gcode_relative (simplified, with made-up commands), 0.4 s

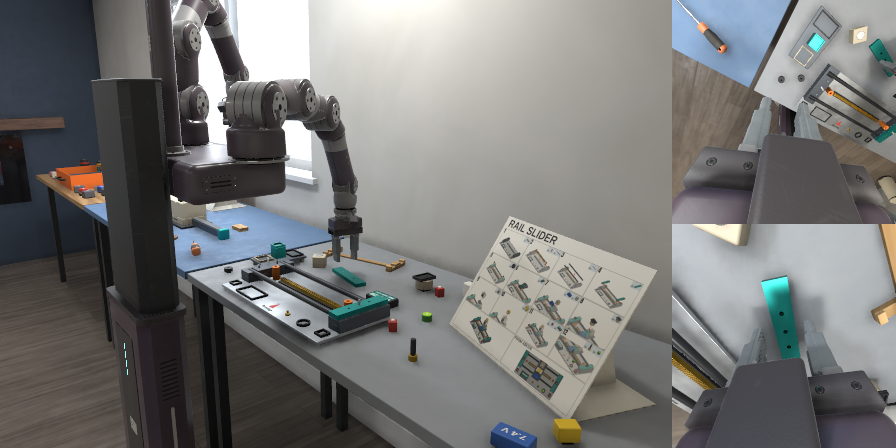R 483 47 66, 0 0 -100, 98 -21 0, 48. L 302 351 387, 0 0 -100, 35 -94 0, 32. Base. Camera -502 -1185 567, 59 77 -24, 79 -61 -1

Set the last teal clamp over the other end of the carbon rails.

T1 G91 G1 X-1.2 Y-2.6 Z-20.3 A-0.1 B0.0 C0.3 S48.4
